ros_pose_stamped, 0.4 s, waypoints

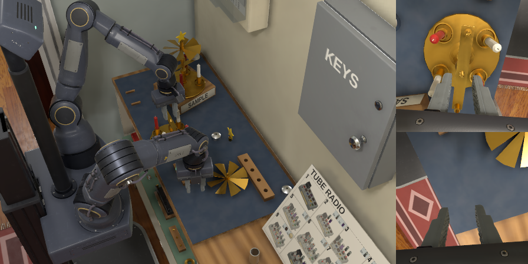R 364 -237 142, 0 0 -100, 96 -27 0, 35. L 408 98 156, 0 0 -100, -100 -4 0, 27. Base. Camera 34 -1103 1386, 26 64 -73, 92 -40 -3
right_pose: {position: {x: 0.3642, y: -0.2365, z: 0.1420}, orientation: {x: -0.797, y: -0.605, z: 0.000, w: 0.001}}
right_gripper: {position: 0.0347}
left_pose: {position: {x: 0.4075, y: 0.0982, z: 0.1561}, orientation: {x: 0.721, y: -0.693, z: -0.001, w: 0.000}}
left_gripper: {position: 0.0268}
base: {forward: 0.0000, left: 0.0000, turn_left: 0.000}

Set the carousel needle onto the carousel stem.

right_pose: {position: {x: 0.3773, y: -0.1280, z: 0.1353}, orientation: {x: -0.669, y: -0.743, z: -0.001, w: -0.001}}
left_pose: {position: {x: 0.3731, y: 0.1845, z: 0.1761}, orientation: {x: 0.796, y: -0.606, z: -0.001, w: 0.000}}
